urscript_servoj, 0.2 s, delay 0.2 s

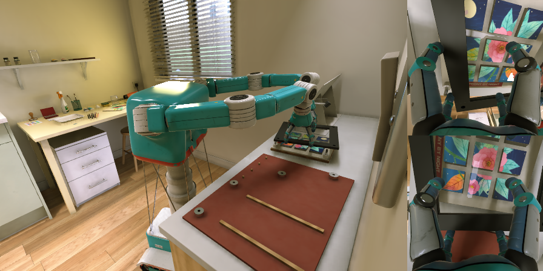R joints 101 18 -73 50 102 -77 107, 585 42 97, 5 31 -95, 58 -78 -22, 120, tips 0 -67 123, 66 0 123, 0 66 123, -66 0 123. L joints 94 41 -71 54 -80 91 -23, 616 202 91, -4 -14 -99, 56 -82 10, 120, tips 0 67 123, 66 0 123, 0 -66 123, -67 0 123. Torso joints 285. Base. Camera 477 -856 472, -32 87 -38, 95 31 -8
servoj([1.7598, 0.3177, -1.2684, 0.8750, 1.7768, -1.3418, 1.8630]) # right
rq_move(13) # right
set_thumb([0.000, -0.067, 0.123]) # right
set_index([0.066, 0.000, 0.123]) # right
set_middle([0.000, 0.066, 0.123]) # right
set_ring([-0.066, 0.000, 0.123]) # right
servoj([1.6357, 0.7114, -1.2465, 0.9420, -1.3904, 1.5919, -0.3996]) # left
rq_move(12) # left
set_thumb([0.000, 0.067, 0.123]) # left
set_index([0.066, 0.000, 0.123]) # left
set_middle([0.000, -0.066, 0.123]) # left
set_ring([-0.067, 0.000, 0.123]) # left
set_torso([0.285])
set_base([0.000, 0.000, 0.0000])

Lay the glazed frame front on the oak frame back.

servoj([1.7849, 0.2356, -1.2784, 0.8600, 1.7371, -1.2764, 2.0554]) # right
rq_move(43) # right
set_index([0.066, 0.000, 0.124]) # right
set_middle([0.000, 0.036, 0.126]) # right
set_ring([-0.051, 0.000, 0.126]) # right
servoj([1.6400, 0.6660, -1.2428, 0.7740, -1.3839, 1.6253, -0.6934]) # left
rq_move(42) # left
set_index([0.040, 0.000, 0.126]) # left
set_middle([0.000, -0.050, 0.126]) # left
set_base([0.000, 0.000, -0.0007])
